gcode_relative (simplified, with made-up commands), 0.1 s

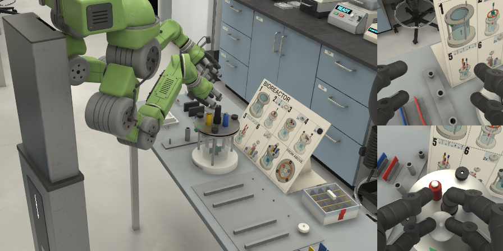R 504 -9 267, 66 14 -73, 19 -98 -1, 12, tips 19 -14 147, 18 14 146, -18 13 146, -18 -13 146. L 649 158 287, 59 -42 -69, -58 -82 0, 70, tips 18 43 147, 18 -43 147, -18 -43 147, -18 43 147. Base. Camera -481 -1223 1033, 51 71 -49, 82 -57 3

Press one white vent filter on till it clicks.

T1 G91 G1 X0.1 Y-0.5 Z-3.0 A0.0 B0.0 C0.0 S13.1
T1 M100 (ring) 0.0 -1.1 0.2
